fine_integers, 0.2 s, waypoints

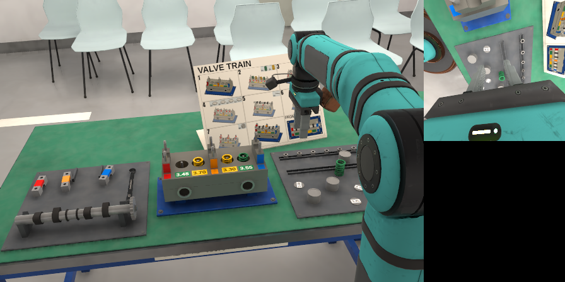R 643 12 957, 0 1 -100, 99 10 0, 42. Camera -269 224 1500, 85 3 -53, 0 -100 -5
64264,1161,95712,-20965,-23288,-103,4175

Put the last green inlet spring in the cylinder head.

65230,-6186,92595,-21032,-23350,5,4175
